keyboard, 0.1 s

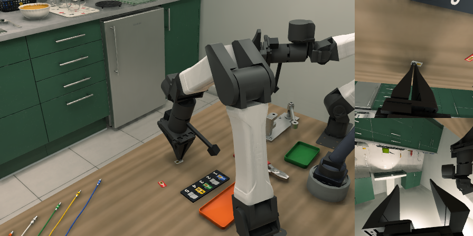R 195 413 1042, -99 8 10, -7 33 -94, 75. L 8 616 835, -21 95 25, -77 -1 -63, 5. Camera 630, 0 50 87, 100 0 0

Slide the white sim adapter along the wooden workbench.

L> a1 w1 e4
